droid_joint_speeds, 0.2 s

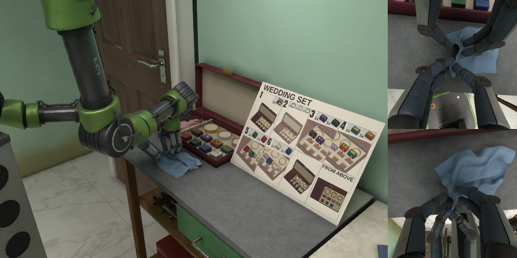R joints 0 0 91 40 -82 110, 461 -148 843, -11 4 -99, -36 -93 0, 20, tips 0 -19 146, 12 18 147, -12 18 147. L joints -44 -6 90 38 -44 80, 419 -122 843, 55 -21 -81, -37 -93 0, 0, tips 0 7 146, 12 -5 148, -12 -3 148. Torso joints 734. Camera -424 -798 1514, 75 46 -47, 51 -86 -4

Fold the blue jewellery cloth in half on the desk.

[0.00, 0.01, -0.07, 0.01, 0.05, -0.04, 0.84, 0.000, 0.000, 0.000, 0.000, 0.000, 0.000, 0.000, 0.000, 0.000, 0.00, 0.00, 0.00, 0.00, 0.00, 0.00, 1.00, 0.000, 0.000, 0.000, 0.000, 0.000, 0.000, 0.000, 0.000, 0.000, 0.000]
